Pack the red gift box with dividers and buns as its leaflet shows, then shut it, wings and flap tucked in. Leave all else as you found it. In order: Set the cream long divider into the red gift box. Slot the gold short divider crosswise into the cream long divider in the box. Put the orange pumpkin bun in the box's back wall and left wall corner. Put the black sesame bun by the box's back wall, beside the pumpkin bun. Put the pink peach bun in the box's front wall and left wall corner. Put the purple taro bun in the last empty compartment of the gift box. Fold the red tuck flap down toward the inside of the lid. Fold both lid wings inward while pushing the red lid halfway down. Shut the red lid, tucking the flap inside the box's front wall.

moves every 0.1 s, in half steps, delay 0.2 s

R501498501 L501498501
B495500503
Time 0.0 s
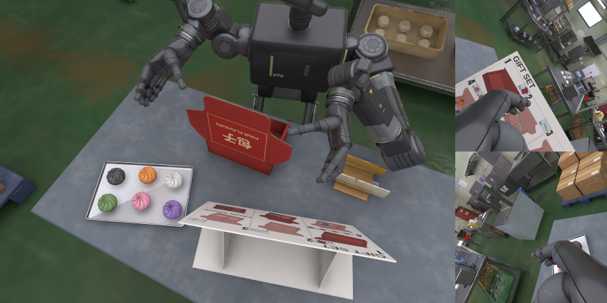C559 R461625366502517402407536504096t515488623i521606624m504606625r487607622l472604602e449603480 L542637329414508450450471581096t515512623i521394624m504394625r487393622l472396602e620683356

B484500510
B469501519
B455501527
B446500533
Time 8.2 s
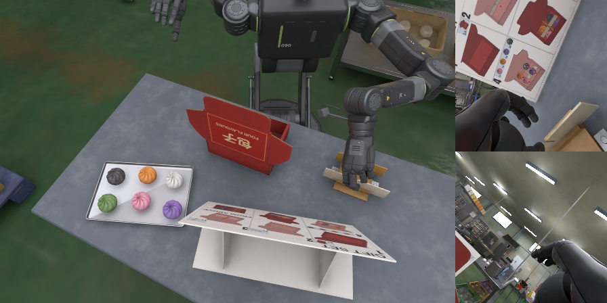C559 R463626423483552416506416446096t515488623i521606624m504606625r487607622l472604602e462638552 L587693342537591481546500589030t515475624i524431625m506431625r490460566l478461559e648667408

R461580538531518456500e489560512
R479596530536504465500e468578497
R498604518539488478500e447592477
R506604500540472494500e434592457
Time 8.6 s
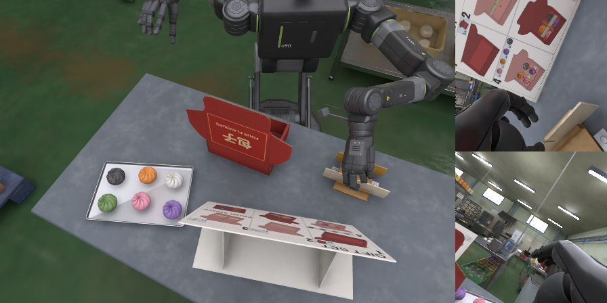C559 R454637429488567426476426437096t515488623i521606624m504606625r487607622l472604602e461647555 L587693342537591481546500589030t515475624i524431625m506431625r490460566l478461559e648667408

R505598488538458506500e435572446 L501500499
R503582476529450514500
R504566472522448518500
R506550473513456518500
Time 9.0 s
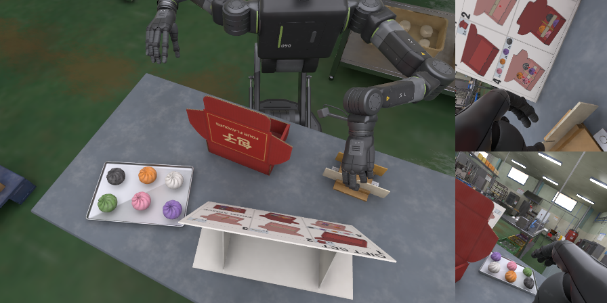C559 R455659431505584446483447417096t515488623i521606624m504606625r487607622l472604602e450664548 L587693342538591481546500589030t515475624i524431625m506430625r490460566l478461559e648668408

R505534479509466516500
R504518486505480512500
R503506495
hold
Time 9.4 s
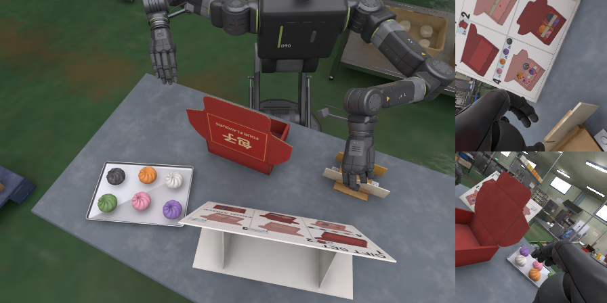C559 R455670426510590458516457411096t515488623i521606624m504606625r487607622l472604602e442668539 L587693341538591481546500589030t515475624i524431625m506431625r490460566l478461559e648667408

hold
hold
hold
R501496501
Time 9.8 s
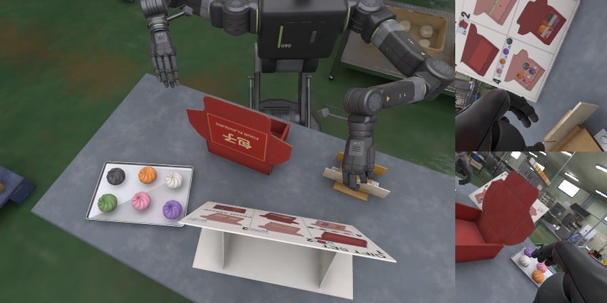C559 R455671426509591459520458411096t515488623i521606624m504606625r487607622l472604602e441668538 L587693341538591481546500589030t515475624i524431625m506431625r490460566l478461559e648667408

R503494503 L503496503
hold
hold
hold
L520500498
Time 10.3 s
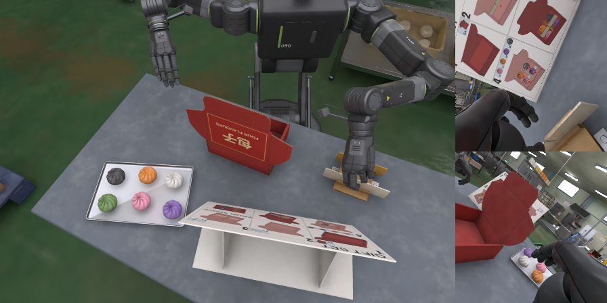C559 R456671426509591459520458411096t515488623i521606624m504606625r487607622l472604602e441668538 L587693342538591481546500589030t515475624i524431625m506431625r490460566l478461559e648667408

L537504493500498500500
L544506492
L536508492500496500500e519498510
L522504494
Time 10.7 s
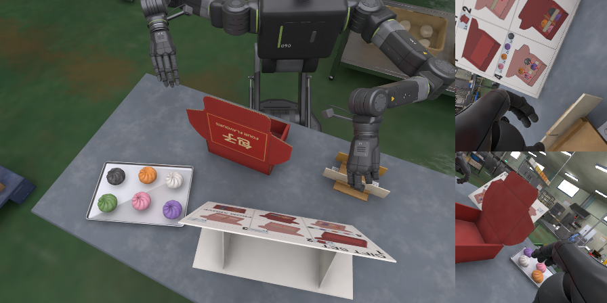C559 R455671426509591459520458411096t515488623i521606624m504606625r487607622l472604602e441668538 L592694341538591481545500589030t515475624i524431625m506430625r490460566l478461559e651668409

hold
hold
hold
hold
